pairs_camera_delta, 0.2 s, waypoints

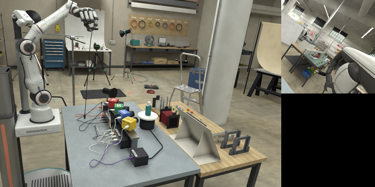R -304 -417 1372, 36 93 -12, 61 -33 -72, 0, tips 21 58 156, 27 74 157, 10 64 90, -15 61 80, -31 59 72. Base. Camera 836, 8 -95 -31

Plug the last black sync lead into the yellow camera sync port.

position x=-17 y=+51 z=+13 rotation rx=+2.6 ry=+4.7 rz=+5.6 thumb thumb_x=+8 thumb_y=+28 thumb_z=-18 index index_x=+5 index_y=-25 index_z=-18 middle middle_x=+0 middle_y=+0 middle_z=+0 ring ring_x=+0 ring_y=+0 ring_z=+0 little little_x=+0 little_y=+0 little_z=+0 | base forward=+0 left=+0 turn_left=+0.0
